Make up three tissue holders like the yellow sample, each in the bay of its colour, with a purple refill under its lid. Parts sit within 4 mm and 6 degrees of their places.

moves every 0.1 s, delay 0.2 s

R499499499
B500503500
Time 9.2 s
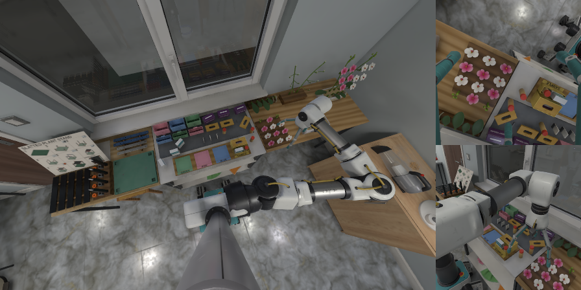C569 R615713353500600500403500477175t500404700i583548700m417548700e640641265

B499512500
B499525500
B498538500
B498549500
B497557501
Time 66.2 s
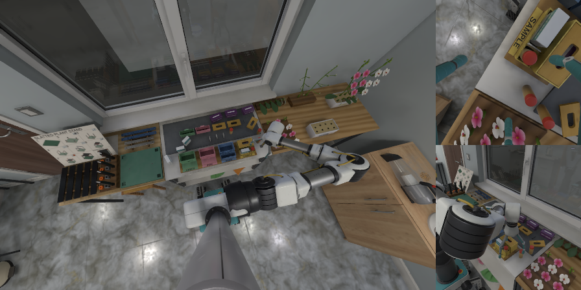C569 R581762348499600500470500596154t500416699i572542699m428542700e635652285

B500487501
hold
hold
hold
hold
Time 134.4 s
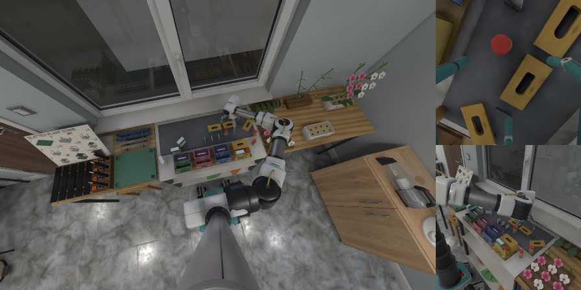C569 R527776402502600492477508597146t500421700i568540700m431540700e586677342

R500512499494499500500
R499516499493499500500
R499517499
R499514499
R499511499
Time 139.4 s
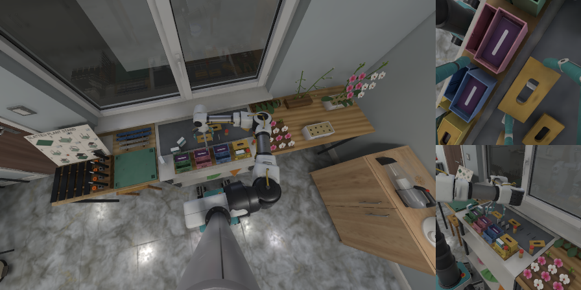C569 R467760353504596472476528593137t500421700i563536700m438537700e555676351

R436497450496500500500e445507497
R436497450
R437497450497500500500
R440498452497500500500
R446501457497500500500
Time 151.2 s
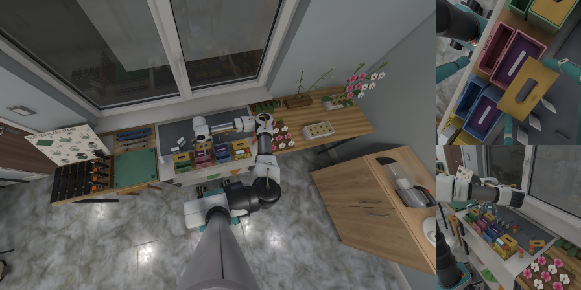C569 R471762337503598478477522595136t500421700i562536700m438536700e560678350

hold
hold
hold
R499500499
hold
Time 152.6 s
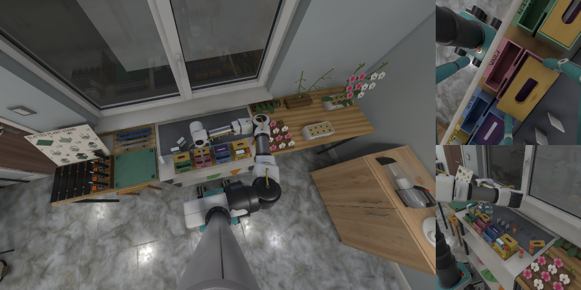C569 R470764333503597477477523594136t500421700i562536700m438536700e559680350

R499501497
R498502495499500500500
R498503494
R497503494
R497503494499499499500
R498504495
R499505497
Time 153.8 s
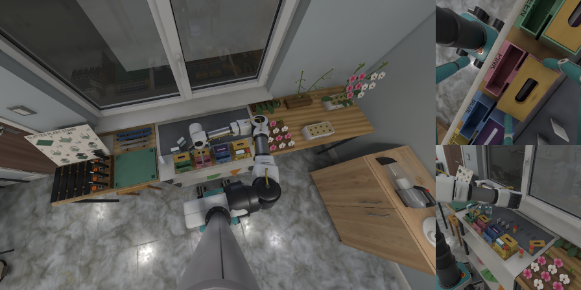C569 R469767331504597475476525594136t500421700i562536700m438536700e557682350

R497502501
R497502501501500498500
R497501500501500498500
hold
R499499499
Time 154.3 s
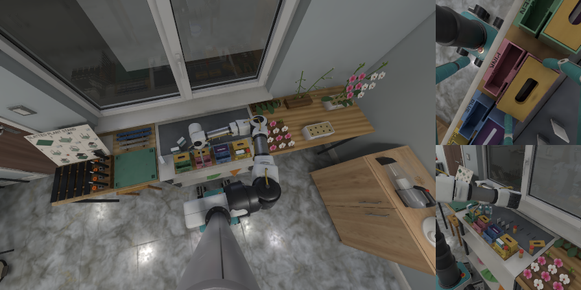C569 R469768332506597475477525594136t500421700i562536700m438536700e555682350

hold
hold
Ri504503500m496503500
Ri505503500m495503500
Ri506503500m494503500
Ri504502500m496502500
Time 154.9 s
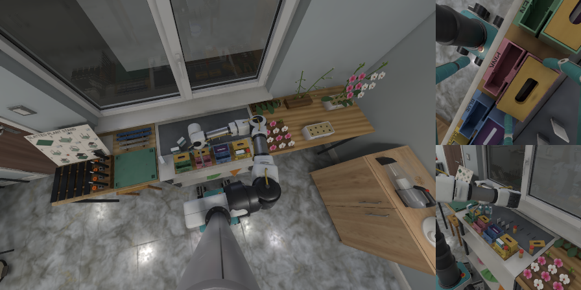C569 R469768332507597476477525594142t500421700i566538700m434538700e555682350

Ri501501500m499501500
hold
Ri499500500
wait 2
R503492501
R509485505500499500500
R524485515501497501500
R540490525502494501500
R554496534502491501500e548484495
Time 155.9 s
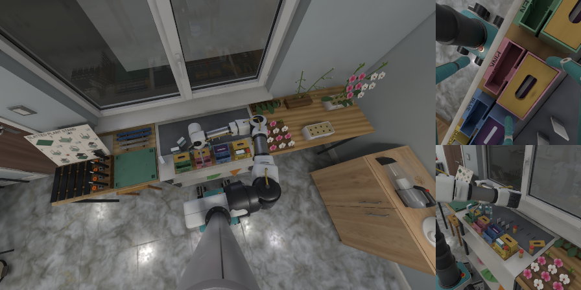C569 R472765333506597476476525594145t500421700i568540700m432540700e558680350

R562500539503489501500
R565502541503487500500
R566503541503487500500
R566502542503487500500
R566503542503487500500
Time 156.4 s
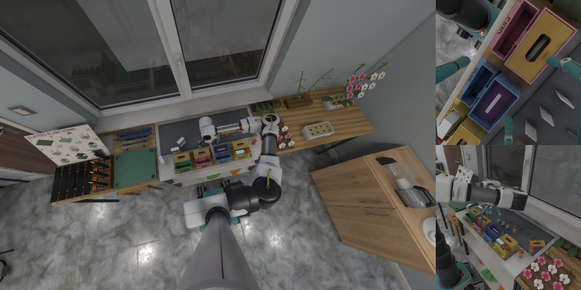C569 R491765346508598480465522591145t500421700i568540700m432540700e576675347

R566503542503487500500e544487482
R566503541503487500500e540488482
R566503541504486500500e537488482
R566503542504486500500e535490481
R567502542503486499500e531491482
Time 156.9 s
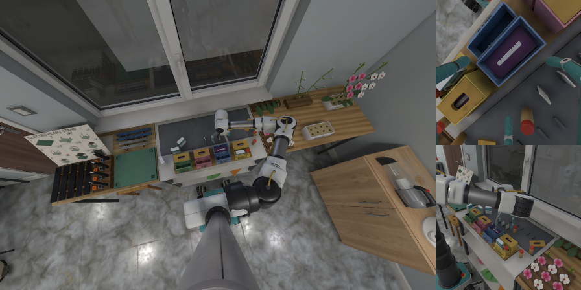C569 R518767365510598485448518584145t500421700i568540700m432540700e592671341

R567502542503487499500e529491482
R567503541503487499500
R566503541503487499500
R566503541503487499500
R566502542503487499500
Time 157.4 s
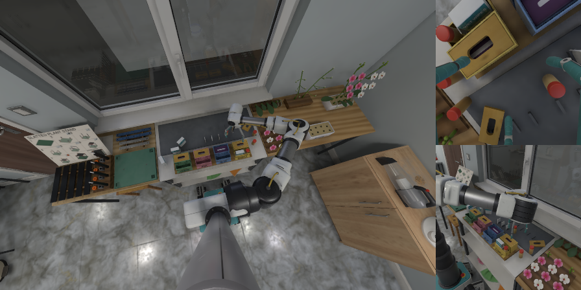C569 R541768380512599490435515575145t500421700i568540700m432540700e603668334

R566503542503487499500
R565504541503487498500e508497494
R558511536503487498500
R547518529503487498500
R531521519503489498500
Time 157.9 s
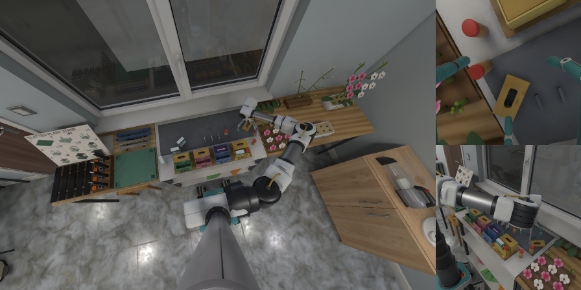C569 R565770397514599495424514563145t500421700i568540700m432540700e607666331

R518521510502491498500
R508514504
hold
hold
hold
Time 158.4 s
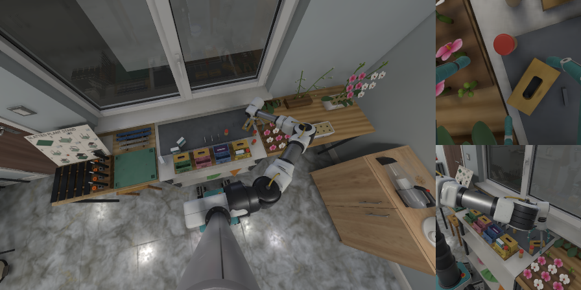C569 R576777404516599499417514553145t500421700i568540700m432540700e606669330

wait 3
R499498498
hold
hold
R499497499
hold
hold
R495503500504499502500
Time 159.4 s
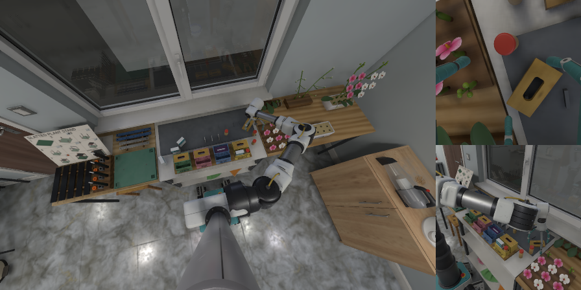C569 R576778404516599500416514553145t500421700i568540700m432540700e607669330

R491509501506499504500
R490514501507498504500
R491515501505499503500
R494514502
R497512501
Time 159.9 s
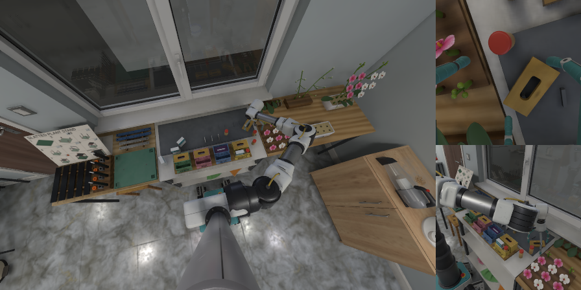C569 R574780405513599505415509553145t500421700i568540700m432540700e608671329

R498508500
hold
hold
hold
hold
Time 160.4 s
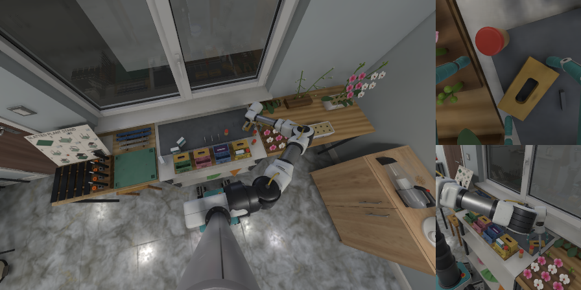C569 R572785405512599507415507553145t500421700i568540700m432540700e607672329

R500492499
R499486499
R499478499
R499476499
R499478499
R500483499
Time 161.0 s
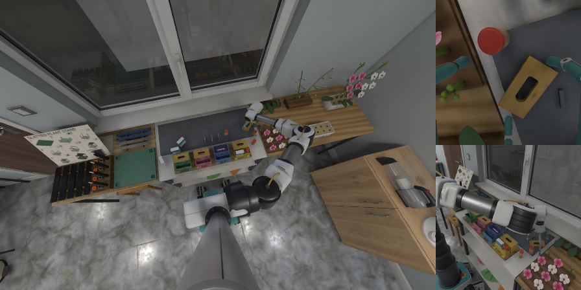C569 R572780406512599507415507553145t500421700i568540700m432540700e608671329

R499489498
hold
hold
hold
hold
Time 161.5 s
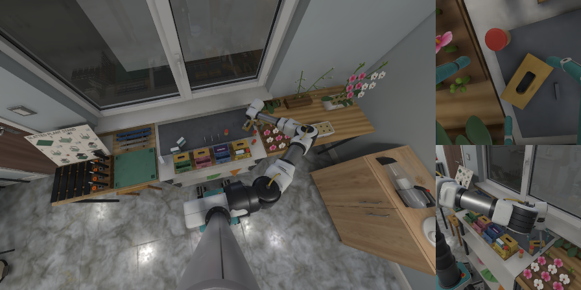C569 R572776405512599507415507553145t500421700i568540700m432540700e609669328

R500506498501500501500e499501501
R500513497e499503500
R500519497502500501500
R500519498
R500516499
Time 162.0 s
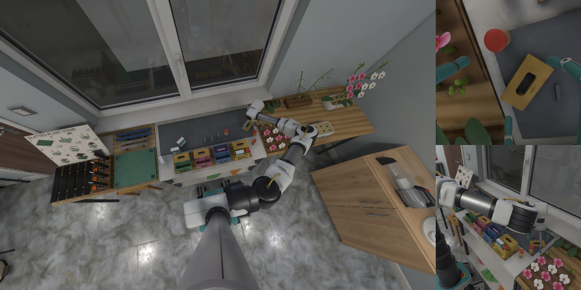C569 R573779405512599507415506553145t500421700i568540700m432540700e609670328

R500513499
R500508499
hold
hold
hold
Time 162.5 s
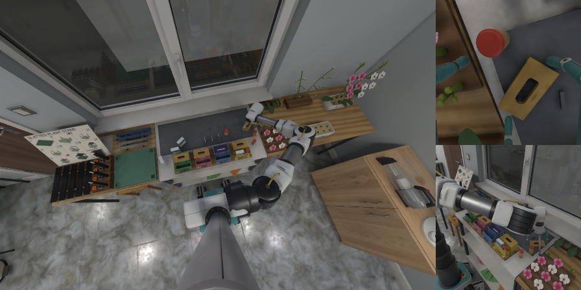C569 R573785405511599508415505553145t500421700i568540700m432540700e608672328

R499499499
hold
Ri495496501m505496501
hold
Ri495497500m505497500
Ri497498500m503498500
Ri497499500m503499500
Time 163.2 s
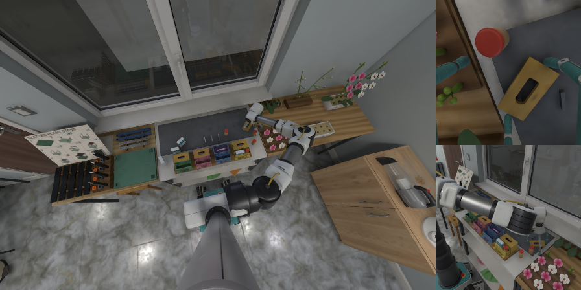C569 R573785405511599508415505553138t500421700i564536700m436536700e608672328

Ri495499500m505499500
Rm506500500
Ri494500500m507500500
Ri492500500m508500500
Ri490500501m509499501
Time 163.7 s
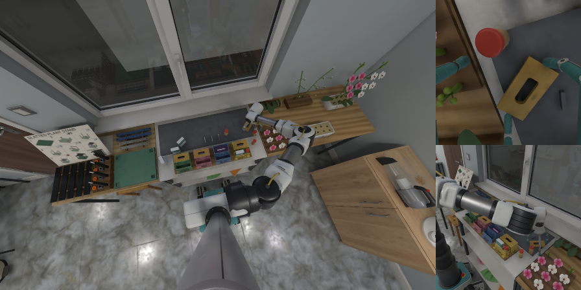C569 R573785405511599508415505553137t500421700i563536700m438536700e608672328

hold
hold
R499489499
R498479498500501500500
R495464495499503501500
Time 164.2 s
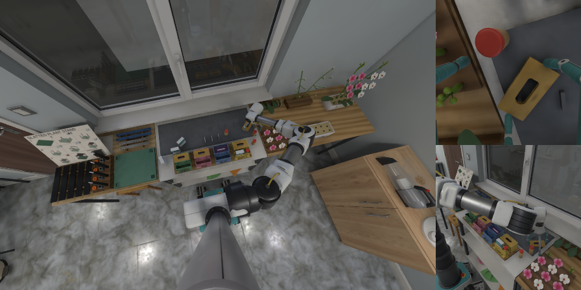C569 R573784405511599508415505553134t500421700i560537700m439536700e608672328

R490453490498507501500
R478449480497511502500
R468452470496514502500e507482497
R457463460495517503500
R451475454495518502500
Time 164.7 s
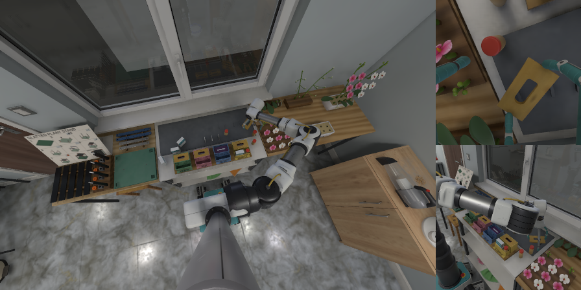C569 R568769401510599505420505560134t500421700i560537700m440536700e611666326

R447485450494518502500
R446490449494518502500
R445493448494518502500
R445494448494518501500e490502509
R444494448494519501500
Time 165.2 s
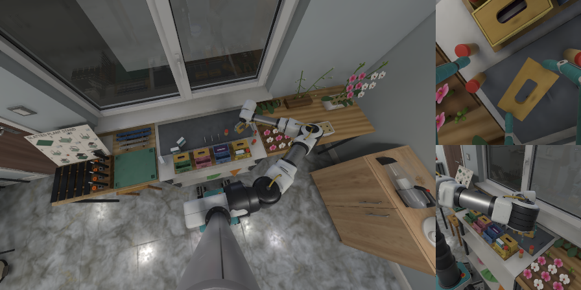C569 R549763382508600496436508577134t500421700i560537700m440536700e611665328

R445495448494519500500
R444494449494519500500
R445495448494518500500
R445495448494518500500e479508515
R446496448494518500500e477506516
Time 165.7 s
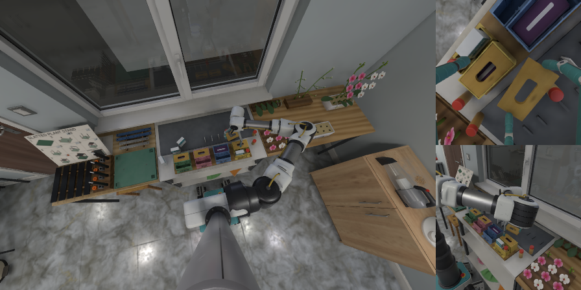C569 R526761361505599487459514590134t500421700i560537700m440536700e604667333

R449497452495516499500e476507516
R455499457495513499500
R467505468
R479509479498505500500
R489509489
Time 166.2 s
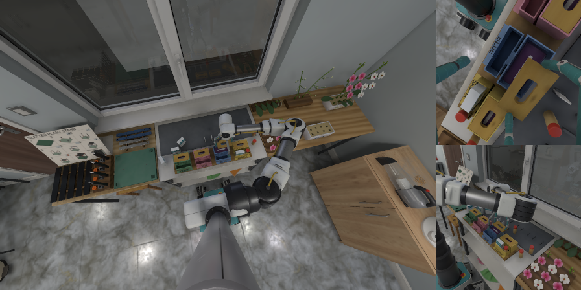C569 R510761345504598480475520595134t500421700i560537700m440536700e595670339

hold
hold
hold
hold
hold
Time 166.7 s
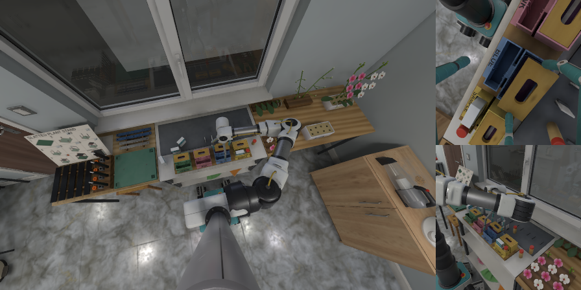C569 R508763342503598480477521595134t500421700i560537700m440536700e593672340

hold
R500499499499500500500
R500501498498499500500
R500502498496499499500
R499504497495498499500
R499504497494498499500
R499504497494498499500
R499504497495498499500
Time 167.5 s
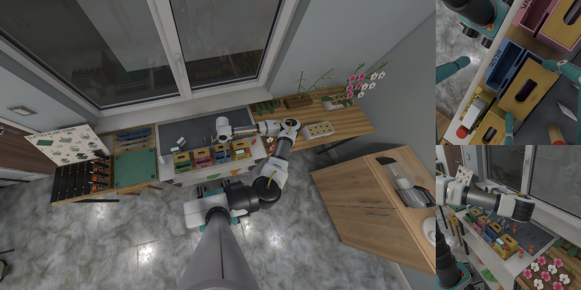C569 R508765342504597475476525594134t500421700i560537700m440536700e592673340

R500505498
R499506498499499499500
R499505500500500497500
R499498499500500500500i499495499m502498500
Ri499494499
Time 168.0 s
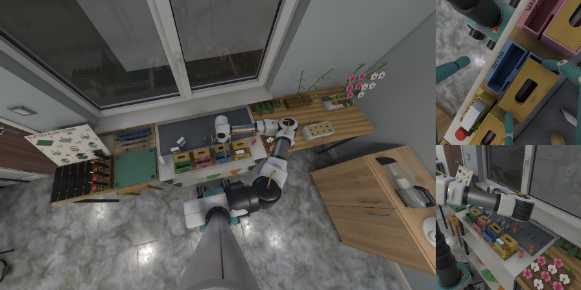C569 R508766342506596472474529592133t500421700i560537700m440535700e590674341

R500497498i499494499
Ri496496500m502500500
Ri494500501
Ri492503501
R500497499
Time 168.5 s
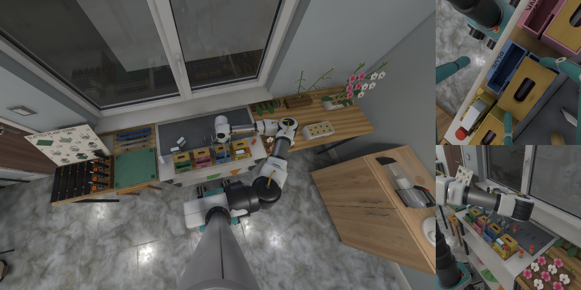C569 R508766341505596471474529592131t500421700i560530699m440534700e590674341

R500493499
R500490500i499501500
R499491500m503499500
hold
Ri499499500
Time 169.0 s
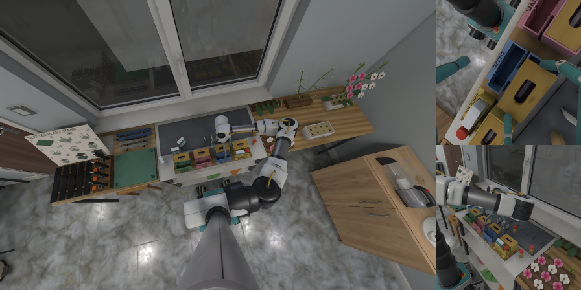C569 R508764341505596471474529592133t500421700i559534699m438535699e591673341

Ri497498501m502499500
Ri496497501
hold
R499499499499500499500
R499501500497500497500
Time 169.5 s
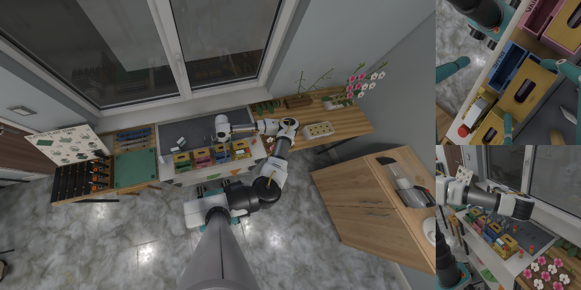C569 R508763341505596471474529592132t500421700i559533700m438535699e591673341

R498503501495500494500
R497505503493501493500
R497505502493501493500
R498505502494501495500
R499504501496500499500
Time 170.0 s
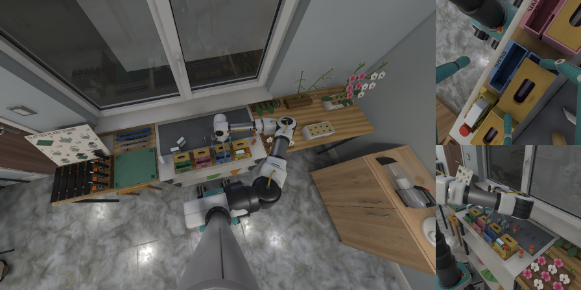C569 R508764342510593466476535590132t500421700i558532700m438535699e586674343

R499503501498500501500
R499503501499500503500
hold
R499501500i500502499
R499499498500500499500i500504499
